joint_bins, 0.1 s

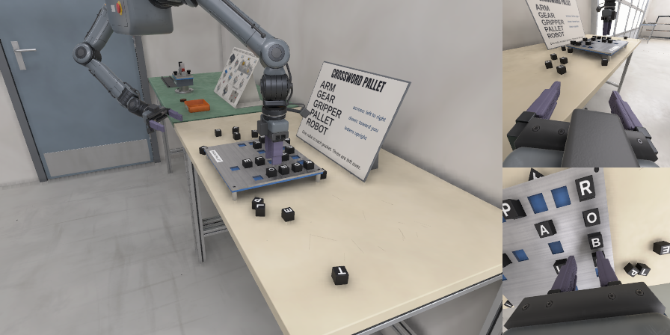R joints 81 109 -125 72 -48 15 -105, 75 -771 927, 0 0 -100, -29 -96 0, 38. L joints -44 10 -48 92 -20 14 -47, 1 -183 894, 34 -92 -18, -93 -31 -18, 94. Torso joints 547. Base. Camera -478 -1436 1324, 52 73 -45, 81 -58 -2

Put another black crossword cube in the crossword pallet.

132 129 133 140 122 118 142 102 127 128 128 129 128 127 128 255 126 128 128 128
